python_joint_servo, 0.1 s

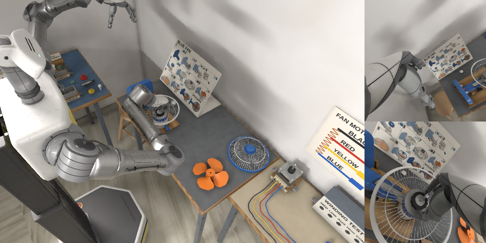R joints 49 13 -72 107 14 -102 87, 545 86 932, -1 -2 -100, 100 -1 -1, 38, tips 13 14 134, 16 90 135, 7 47 77, -11 45 67. L joints 45 87 -8 130 84 -93 53, 529 385 1314, 0 0 -100, -100 0 0, 104, tips 9 10 133, 25 -112 135, 7 -113 135, -11 -113 131. Torso joints 813. Base. Camera 122 -718 1959, 36 52 -77, 83 -56 1
right.servo_j([0.862, 0.230, -1.253, 1.861, 0.240, -1.772, 1.520])
right.gripper.move(0.038)
right.move_thumb(0.013, 0.014, 0.134)
right.move_index(0.016, 0.090, 0.135)
right.move_middle(0.007, 0.047, 0.077)
right.move_ring(-0.011, 0.045, 0.067)
left.servo_j([0.784, 1.524, -0.139, 2.265, 1.472, -1.618, 0.917])
left.gripper.move(0.104)
left.move_thumb(0.009, 0.010, 0.133)
left.move_index(0.025, -0.112, 0.135)
left.move_middle(0.007, -0.113, 0.135)
left.move_ring(-0.011, -0.113, 0.131)
torso.move(0.813)
base.move(0.000, 0.000, 0.000)

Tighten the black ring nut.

right.servo_j([0.866, 0.247, -1.256, 1.872, 0.252, -1.728, 1.483])
right.move_thumb(0.012, 0.014, 0.134)
right.move_index(0.016, 0.091, 0.135)
right.move_middle(0.007, 0.047, 0.079)
right.move_ring(-0.011, 0.044, 0.070)
left.servo_j([0.785, 1.524, -0.141, 2.265, 1.471, -1.619, 0.917])
base.move(0.000, 0.000, 0.001)
